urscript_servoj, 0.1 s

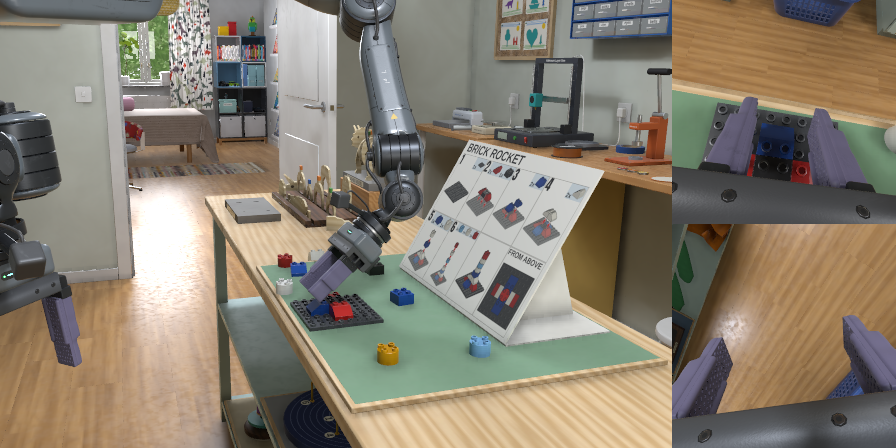R joints 20 -2 8 76 44 -92 116, 532 -311 934, 7 10 -99, 22 -97 -8, 94. L joints 68 36 -137 67 -11 48 -157, 376 220 861, -32 -67 -67, -90 44 -1, 44. Torso joints 610. Base. Camera 1183 -525 1235, -69 68 -23, 70 71 0
servoj([0.3491, -0.0360, 0.1387, 1.3191, 0.7732, -1.6137, 2.0273]) # right
rq_move(0) # right
servoj([1.1853, 0.6278, -2.3946, 1.1732, -0.1907, 0.8420, -2.7477]) # left
rq_move(135) # left
set_torso([0.610])
set_base([0.000, 0.000, 0.0000])

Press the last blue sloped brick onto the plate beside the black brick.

servoj([0.3467, -0.0357, 0.1376, 1.3212, 0.7739, -1.6142, 2.0273]) # right
servoj([1.1513, 0.8031, -2.3428, 1.3691, -0.1395, 0.7326, -2.7069]) # left
set_base([0.000, 0.000, 0.0001])
